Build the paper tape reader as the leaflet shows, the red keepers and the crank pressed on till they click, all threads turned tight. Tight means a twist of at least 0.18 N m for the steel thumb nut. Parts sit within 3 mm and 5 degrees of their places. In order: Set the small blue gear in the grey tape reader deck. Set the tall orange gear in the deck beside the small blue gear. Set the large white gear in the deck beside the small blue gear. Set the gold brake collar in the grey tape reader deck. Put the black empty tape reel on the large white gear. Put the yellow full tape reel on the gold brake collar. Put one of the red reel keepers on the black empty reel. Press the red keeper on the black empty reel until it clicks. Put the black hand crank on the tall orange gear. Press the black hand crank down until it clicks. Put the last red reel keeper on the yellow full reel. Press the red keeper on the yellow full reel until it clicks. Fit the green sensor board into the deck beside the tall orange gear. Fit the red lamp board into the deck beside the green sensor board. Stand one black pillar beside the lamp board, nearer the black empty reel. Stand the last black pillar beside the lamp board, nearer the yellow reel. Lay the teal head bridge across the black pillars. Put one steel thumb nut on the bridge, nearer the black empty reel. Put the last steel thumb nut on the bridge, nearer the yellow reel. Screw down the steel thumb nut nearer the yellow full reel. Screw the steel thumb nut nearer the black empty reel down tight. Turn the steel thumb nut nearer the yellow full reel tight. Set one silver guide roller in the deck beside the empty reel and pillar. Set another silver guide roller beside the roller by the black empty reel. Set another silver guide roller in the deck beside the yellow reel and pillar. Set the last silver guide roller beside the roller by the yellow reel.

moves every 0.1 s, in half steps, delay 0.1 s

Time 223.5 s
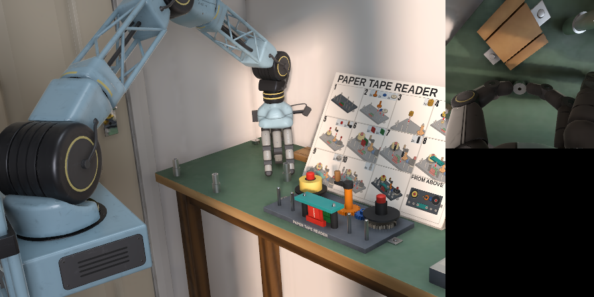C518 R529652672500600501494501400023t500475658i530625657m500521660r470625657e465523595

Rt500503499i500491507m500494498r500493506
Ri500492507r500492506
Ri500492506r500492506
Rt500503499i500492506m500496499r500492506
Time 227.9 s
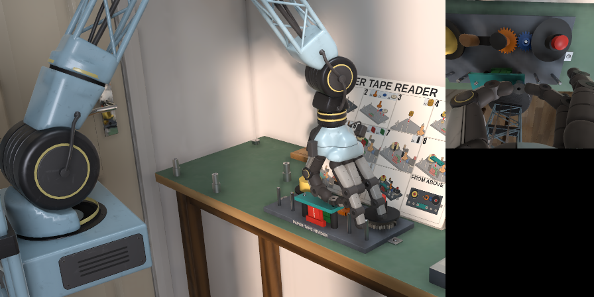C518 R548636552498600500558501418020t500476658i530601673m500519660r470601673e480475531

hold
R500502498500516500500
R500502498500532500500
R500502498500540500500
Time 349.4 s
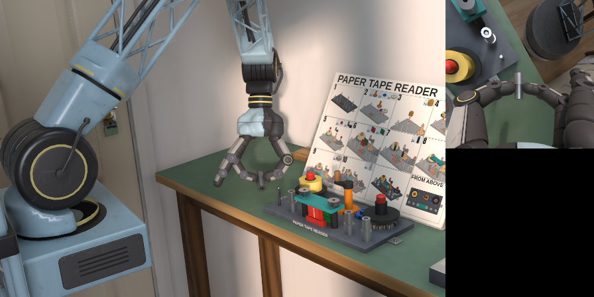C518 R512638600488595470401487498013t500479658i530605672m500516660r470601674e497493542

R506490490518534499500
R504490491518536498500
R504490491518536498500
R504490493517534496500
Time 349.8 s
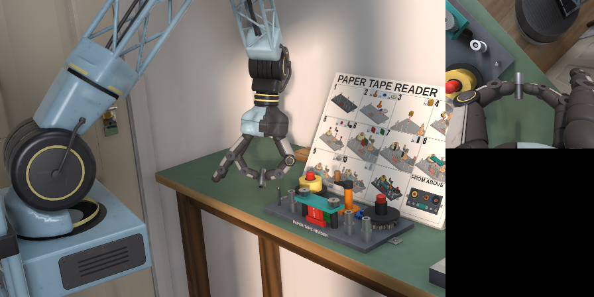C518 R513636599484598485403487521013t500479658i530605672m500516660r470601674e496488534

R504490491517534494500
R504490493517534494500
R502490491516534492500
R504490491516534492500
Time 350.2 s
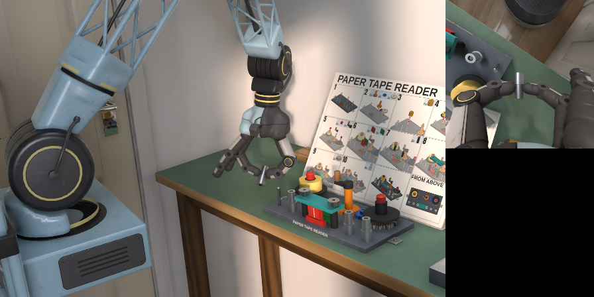C518 R514634598486599500410488543013t500479658i530605672m500516660r470601674e492482526

R502490491514534490500
R502492491514534490500
R502492493514534488500
R502492491513534486500
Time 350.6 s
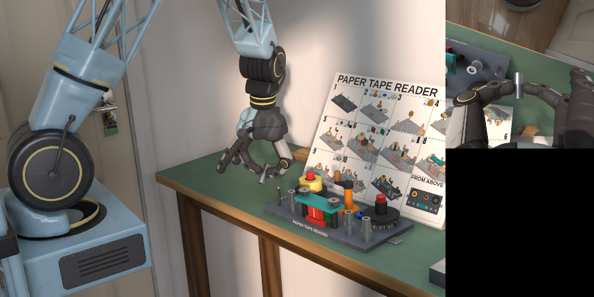C518 R514633597495599513423488562013t500479658i530605672m500516660r470601674e485476522

R502490491513534486500
R500492492511534487500
R502492493509534485500
R500494494507532486500
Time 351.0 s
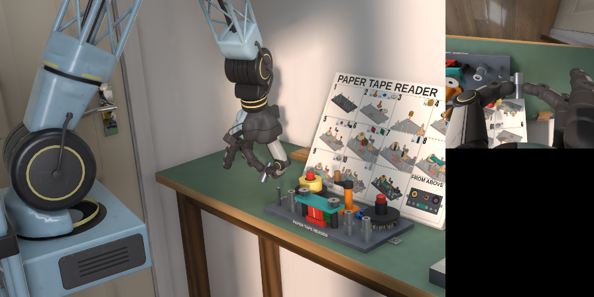C518 R515631595508598520439489579013t500479658i530605672m500516660r470601674e475470523

R501494496507528486500e445486528
R500496494505524488500
R500496494504520491500
R500496498502518491500e458494529
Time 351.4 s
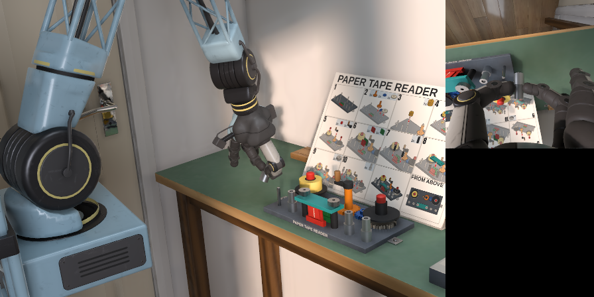C518 R516630594521595522455490589013t500479658i530605672m500516660r470601674e464467529

R501496498502516491500
R501498498502516493500
R500496498502514493500
R501498496500514494500
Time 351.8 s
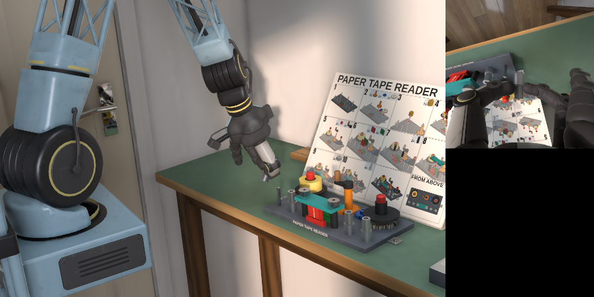C518 R516630594529594521465490593013t500479658i530605672m500516660r470601674e456466534

R501498496500514494500
R500498498500514492500
R500498498500514492500e450506539
R501498498500514492500
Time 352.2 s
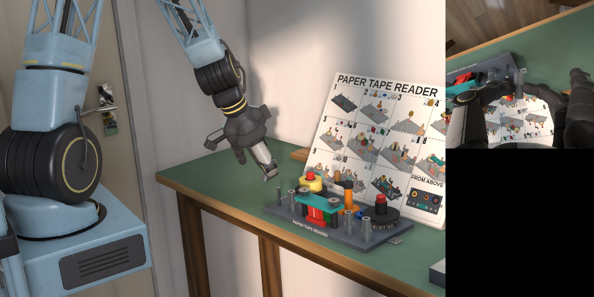C518 R516629593535592518473491596013t500479658i530605672m500516660r470601674e447466541

R503498497500516492500
R501498498500516492500
R500498498500516492500
R501498498500516492500
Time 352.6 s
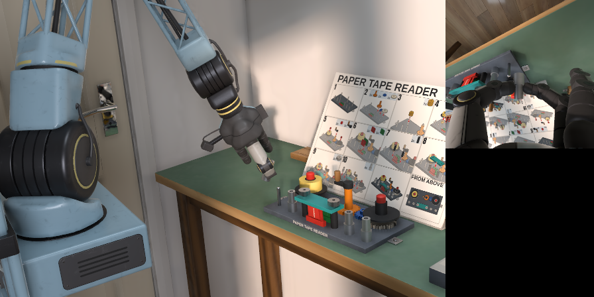C518 R517629592542590514484492598013t500479658i530605672m500516660r470601674e437468549

R501500496500518492500
R503498497499520490500e440522548
R503498495499524488500e438528549
R503498495498528484500
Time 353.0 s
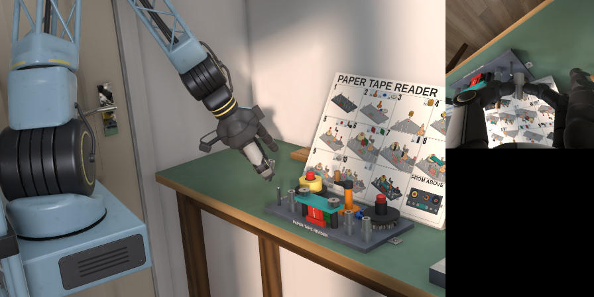C518 R518628591548587509496492600013t500479658i530605672m500516660r470601674e426471557

R505498495496532483500
R505498497496536483500
R507500496496534483500e451542550
R503500495495522489500e469528533
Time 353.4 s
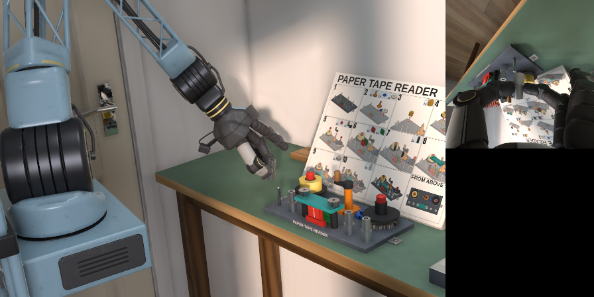C518 R519628590558581494519493598013t500479658i530605672m500516660r470601674e412479568

R500500498497508495500
R500500498
hold
R502500500500502498500
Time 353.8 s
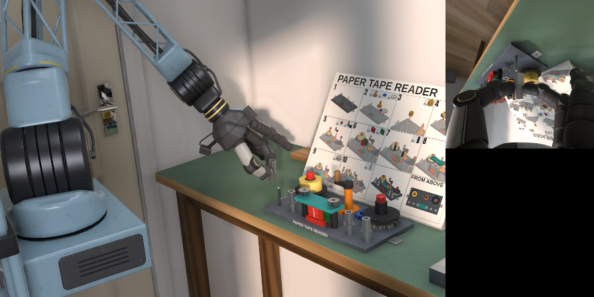C518 R519628590561579489525494597013t500479658i530605672m500516660r470601674e408483572

R503500497497514495500
R505500497495526489500
R507500496492534485500
R507502496490534484500
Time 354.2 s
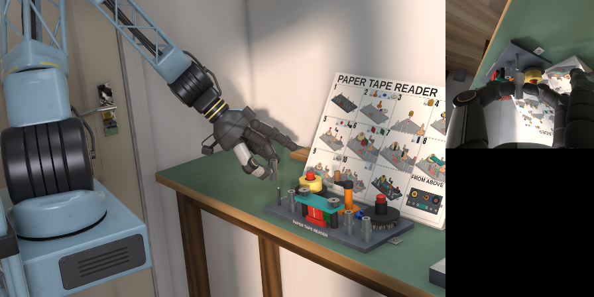C518 R520628589563575480536494593013t500479658i530605672m500516660r470601674e406486576

R508506498493528487500
R506512500494520491500
R504510501497512495500
hold
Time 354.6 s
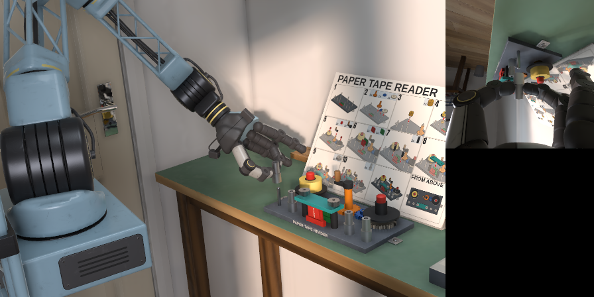C518 R521629588563569465552496585013t500479658i530605672m500516660r470601674e404494584

hold
hold
R501504498
R501510498498500500500
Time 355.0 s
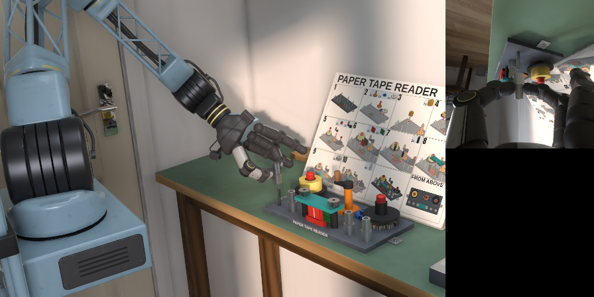C518 R521630588564568464553495585013t500479658i530605672m500516660r470601674e404496585

R501514498
R502514500
R500512498
R500512498
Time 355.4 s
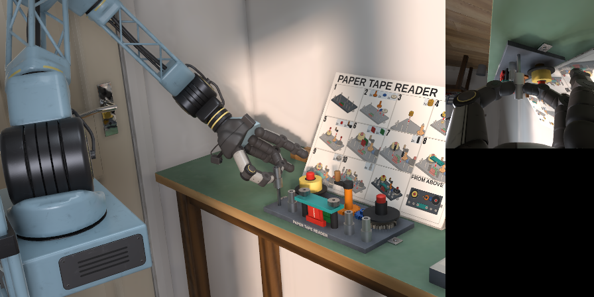C518 R521632588563568463553496585013t500479658i530605672m500516660r470601674e404498587

R500518500
R500526500
R500540498
R500548498
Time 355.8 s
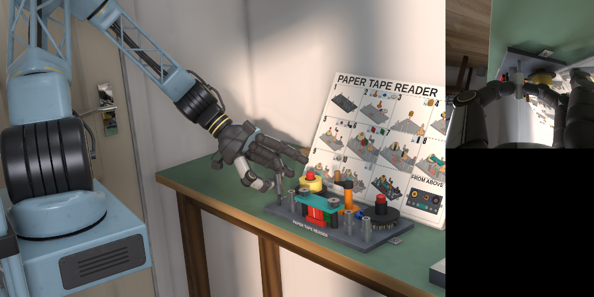C518 R521637588563568463553496585013t500479658i530605672m500516660r470601674e404501590

R500540498
R500522498
R500508498
hold
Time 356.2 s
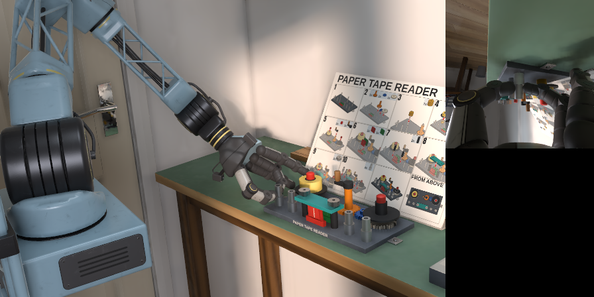C518 R521644588564568463553496585013t500480658i530605672m500516660r470601674e404507595

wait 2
Rt500502499m500497499
Rt500499500m500499500
Rm500501500
hold
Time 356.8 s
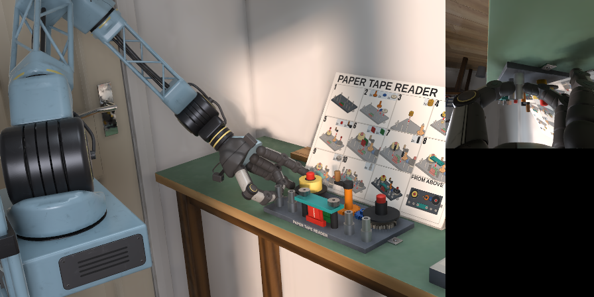C518 R521644588563568463553496585013t500480658i530605672m500516660r470601674e404508595

Rt500498500m500502500
Rt500498500
Rt500495500i500501499m500505500r500502499
Rt500495500i500510493m500507500r500512492
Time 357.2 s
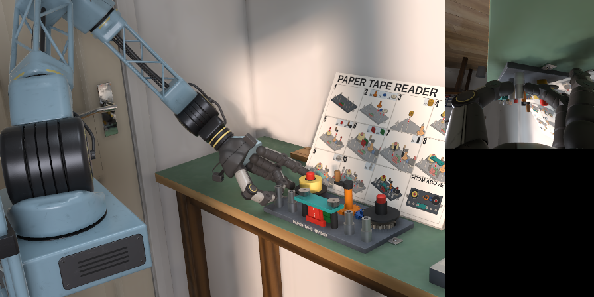C518 R521644588563568463553496585017t500478658i530605672m500518661r470601674e404508595

Ri500513491r500516490
Rt500498500i500514490r500516489
Ri500511491r500512490
Ri500507494
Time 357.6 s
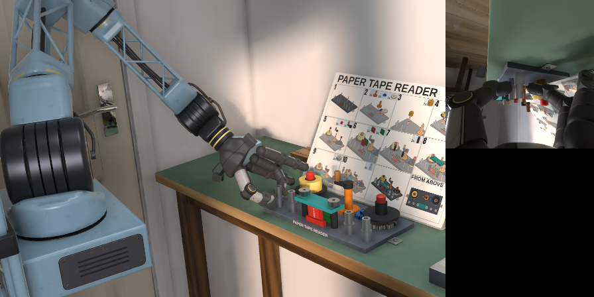C518 R521644588563568463553496585027t500474658i530618663m500524661r470618663e404508595

Ri500505496r500505496
hold
hold
R500470500r500505496
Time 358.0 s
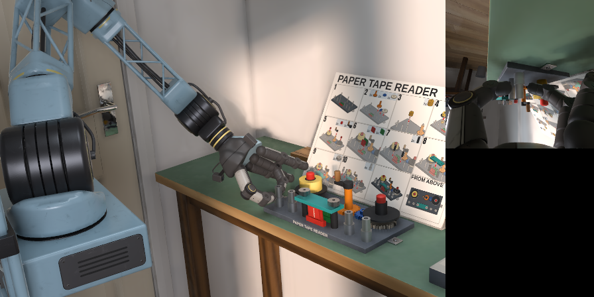C518 R521644588563568463553496585028t500473658i530624658m500524661r470621661e404508595

R500444500t500499500i500502498m500501499
R500436500t500495500i500502498m500505499
R502448500t500492500m500508500e507454463
R500454502t500489503m500511503e508458465
